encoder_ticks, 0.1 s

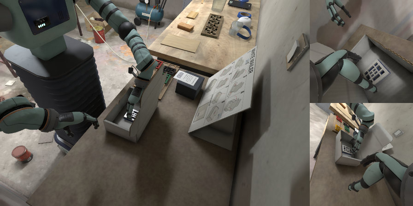R joints 22 47 -4 104 104 -91 -5, 468 -272 151, 8 12 -99, 56 82 14, 66, tips 13 0 104, 17 79 105, 3 79 105. L joints 58 12 -42 60 92 -78 -23, 523 -50 66, 1 0 -100, -10 99 0, 81, tips 13 11 103, 18 -88 105, 4 -90 105. Torso joints 324. Base. Camera 810 -451 665, -28 60 -75, 87 49 6
2300,2584,2008,3231,3236,1013,1986,66,13,0,104,17,79,105,3,79,105,2714,2182,1568,2727,3099,1156,1789,81,13,11,103,18,-88,105,4,-90,105,324,0,0,2048

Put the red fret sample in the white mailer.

2301,2584,2007,3232,3235,1013,1986,66,13,0,104,18,78,106,3,79,105,2720,2225,1574,2804,3132,1106,1853,81,13,11,104,18,-89,105,4,-90,105,324,0,0,2048
